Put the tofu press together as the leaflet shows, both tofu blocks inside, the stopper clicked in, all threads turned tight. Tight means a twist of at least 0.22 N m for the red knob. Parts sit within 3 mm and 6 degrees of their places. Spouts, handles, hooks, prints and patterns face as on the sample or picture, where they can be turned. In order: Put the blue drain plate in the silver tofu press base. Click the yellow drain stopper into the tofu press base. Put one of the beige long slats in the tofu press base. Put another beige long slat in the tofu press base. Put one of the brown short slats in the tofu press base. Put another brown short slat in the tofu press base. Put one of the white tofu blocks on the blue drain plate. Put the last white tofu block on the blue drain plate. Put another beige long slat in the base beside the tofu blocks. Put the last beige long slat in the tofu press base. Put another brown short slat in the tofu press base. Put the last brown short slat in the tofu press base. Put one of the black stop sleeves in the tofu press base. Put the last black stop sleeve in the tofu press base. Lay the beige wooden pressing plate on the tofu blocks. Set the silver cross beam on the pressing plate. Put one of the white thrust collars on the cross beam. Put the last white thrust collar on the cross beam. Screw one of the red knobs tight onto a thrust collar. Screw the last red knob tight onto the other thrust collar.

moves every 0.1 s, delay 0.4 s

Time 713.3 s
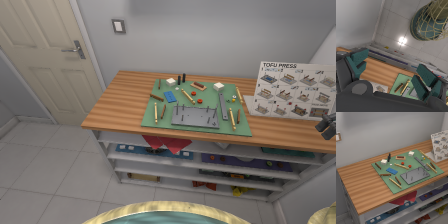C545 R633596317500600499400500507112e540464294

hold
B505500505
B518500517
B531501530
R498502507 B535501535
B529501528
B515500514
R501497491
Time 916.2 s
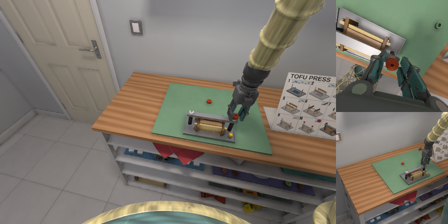C545 R579628372499600501600501492039e551472307

R500499500499443500500
R500499500500442500500e547501492
R500500500500443500500
R500500500500443500500e547507493
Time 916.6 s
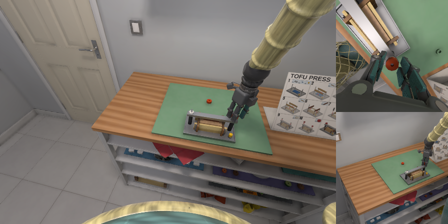C545 R579628372500600500586500551039e560471305

R500500500500443500500
R500500499500443500500e547511493
R500500499500443499500e548514494
R500500500500443499500
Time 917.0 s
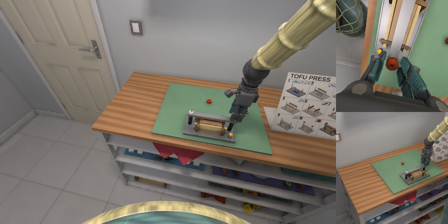C545 R579628372500600500516500599039e578471302

R500500500499443500500
R499500500499442500500e546523494
R499500500500442500500
R500500499500443500500e541526494
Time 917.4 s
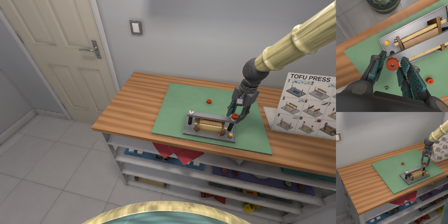C545 R579628372500600500435500576039e599476298

R500500499500443500500
R500500500500443500500e535527496
R499500500500443499500e532527497
R499501500500444499500
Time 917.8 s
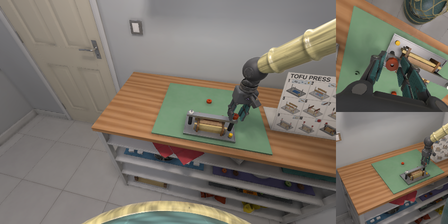C545 R579628372500600500400500498039e618485295

R499501500499444500500e525525497
R499500500499445500500
R500500500500447500500e521522497
R500500500500448500500
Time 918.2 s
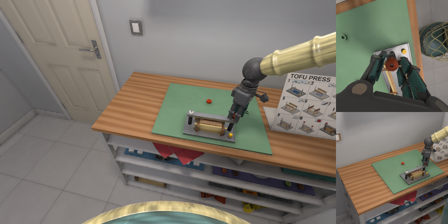C545 R579628372501600500436501423039e634497293

R500500500500448500500e516520498
R499500500500448500500
R499499499500448500500e513518498
R499500499500447500500
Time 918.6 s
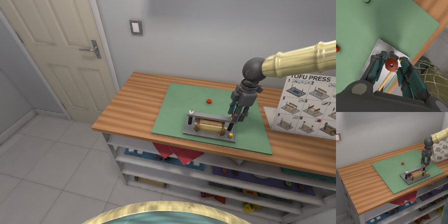C545 R580628372501600500513500401039e643507291

R499500500500447500500e511517499
R499500500500448500500
R500500500500448500500e509515499
R500500499500447499500
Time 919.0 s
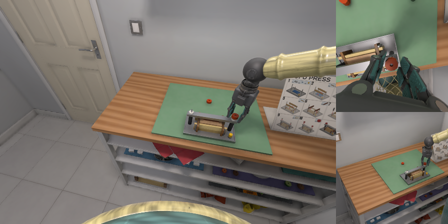C545 R580628372500600501580500439039e650515290

R499500500500453499500e510519500
R499500500500462500500
R500500500499476500500e506511500
R500499500500489500500
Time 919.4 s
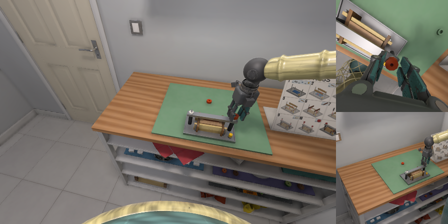C545 R580628372499600501599501514039e654522290

hold
hold
hold
R499500500500501500485
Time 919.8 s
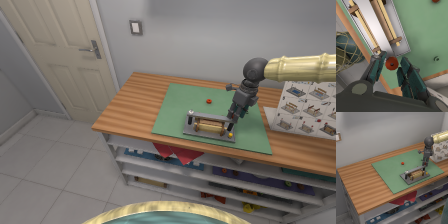C545 R579628372500600500581500559039e657528290

hold
hold
hold
R499500499500507500500
R499501499500520500500
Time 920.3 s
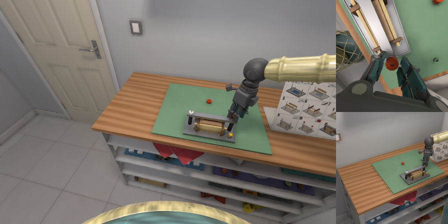C545 R579628372499600501581500559039e657528290

R499501500500534500500
R500502500500545500500e495492501
R500502500500551500500
R500502500500552500500e494489501
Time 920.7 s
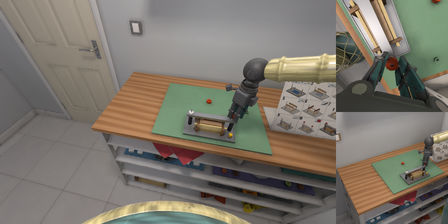C545 R579628372499600501583500556029e657528290

R500502500500553500500
R500502500500553500500
R500502500501552500500e482472501
R501501500501553500500
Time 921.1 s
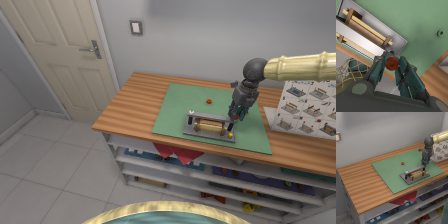C545 R579628372500600501600500497029e655524290

R501501500501553500500
R501501500501554500500
R501501500501555500500
R501501500501555500500e481479501
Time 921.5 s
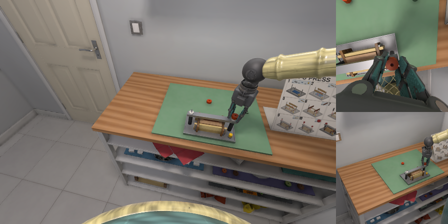C545 R579628372500600500568500427029e649515291

R501501499501555500500
R501501499501555500500e476476502
R501501499501555499500
R501501499500555499500e469474504
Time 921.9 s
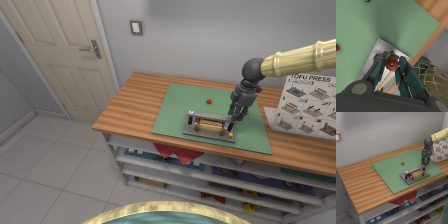C545 R579628372501600500494500400029e641504292

R501501499500555499500
R501501498500555499500e463474505
R501501498500555499500
R500501498500555499500e458476506
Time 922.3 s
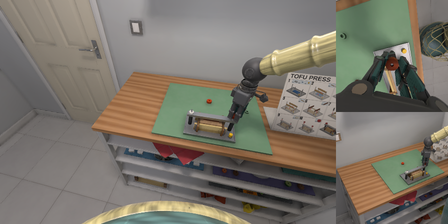C545 R579628372500600500422500437029e631495294

R500501498500555500500
R500501498500555500500
R500501498500553500500e455483507
R500501499500545500500
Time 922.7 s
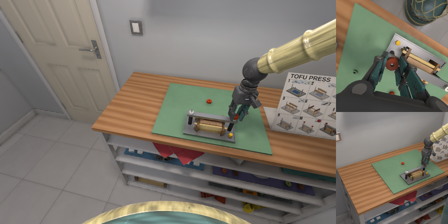C545 R579628372500600499401500515029e616484296

R500501499500536500500
R499501499500526500500e478495503
R499500499500518500500
R499500499500509500500
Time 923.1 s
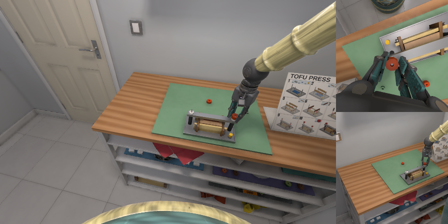C545 R580628372499600499443500582029e598476299

hold
hold
R499500499500512500500
R499500499500525500500e480496504
